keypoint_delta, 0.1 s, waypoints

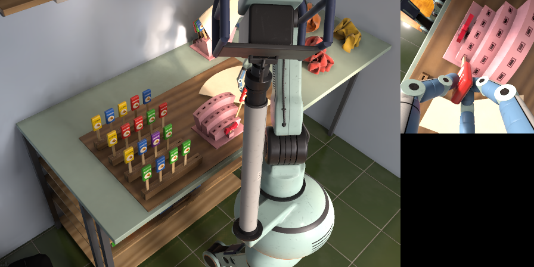R 242 1062 1251, -24 94 -24, -69 1 73, 6, tips 0 -19 146, 5 3 146, -6 3 146. Base. Camera 1242, 4 73 69, 100 -6 0

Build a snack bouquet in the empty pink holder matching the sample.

R498509498499500502499500502t500514493i482489486m517490487 B499500500
